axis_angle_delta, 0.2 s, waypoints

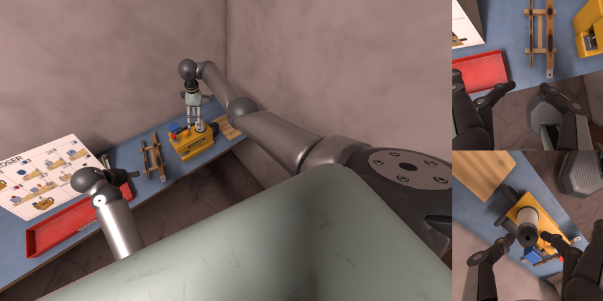R 694 -130 276, 0 1 -100, -89 46 0, 43, tips 0 -31 145, 23 103 129, 0 30 147, -23 102 129. L 526 266 203, 41 -4 -91, -10 -99 0, 40, tips 0 30 145, 23 -102 129, 0 -28 146, -23 -103 129. Base. Camera 118 -28 842, 47 -22 -85, -41 -91 0

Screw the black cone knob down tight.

right position: 0.0 0.0 0.0; rotation: -0.03 0.12 -0.99 0.5; gripper: 4.2; thumb: 0.0 0.1 0.0; index: 0.0 -0.1 0.0; middle: 0.0 -0.2 0.0; ring: 0.0 -0.1 0.0
left position: 0.0 0.0 0.0; rotation: 0.80 -0.59 -0.01 0.1; gripper: 4.1; thumb: 0.0 0.1 0.0; index: 0.0 -0.1 0.0; middle: 0.0 -0.1 0.0; ring: 0.0 0.1 0.1
base: 0.0 0.0 0.0
